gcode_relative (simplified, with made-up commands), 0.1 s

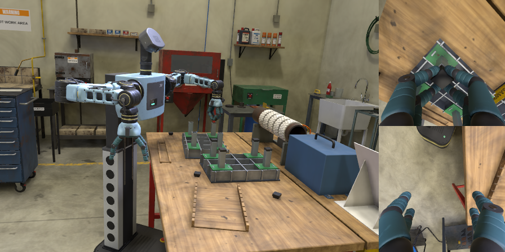R 273 -508 213, 0 0 -100, 91 41 0, 112, tips 19 -64 131, 19 64 131, -19 64 131, -19 -64 131. L 328 446 180, -1 0 -100, 93 -36 -1, 7, tips 19 12 129, 19 -11 129, -19 -8 130, -19 10 130. Base. Camera 854 -1419 619, -34 91 -25, 93 37 6

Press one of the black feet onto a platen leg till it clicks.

T2 G91 G1 X0.0 Y-0.1 Z-3.7 A0.0 B0.0 C0.0 S0.0
